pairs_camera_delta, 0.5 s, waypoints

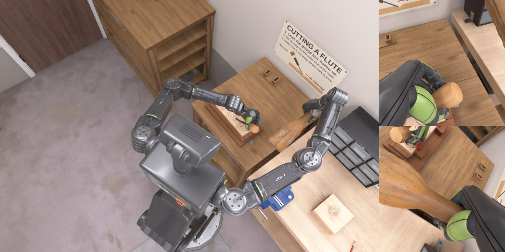R 573 -30 1305, 25 67 70, -54 -50 68, 0, tips 14 48 119, 21 45 123, 4 42 123, -12 47 122, -27 47 108. L 327 4 1407, 18 78 60, -78 48 -39, 32, tips 5 -20 123, 20 -66 125, 5 -67 125, -13 -67 122, -27 -63 109. Base. Camera 2278, -2 -42 -91

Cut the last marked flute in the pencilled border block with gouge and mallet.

R: position x=-2 y=+0 z=-2 rotation rx=-0.8 ry=-1.0 rz=+0.5 thumb thumb_x=+14 thumb_y=+33 thumb_z=-22 index index_x=-4 index_y=-31 index_z=-22 middle middle_x=+2 middle_y=-9 middle_z=-6 little little_x=+0 little_y=+0 little_z=+0 | L: position x=+0 y=+2 z=+3 rotation rx=-0.3 ry=-0.3 rz=-0.1 grip=-15 thumb thumb_x=+7 thumb_y=-38 thumb_z=-13 index index_x=+0 index_y=+20 index_z=-7 middle middle_x=+0 middle_y=+11 middle_z=-4 ring ring_x=+1 ring_y=+7 ring_z=-2 little little_x=+0 little_y=+0 little_z=+0 | base forward=+0 left=+0 turn_left=+0.0
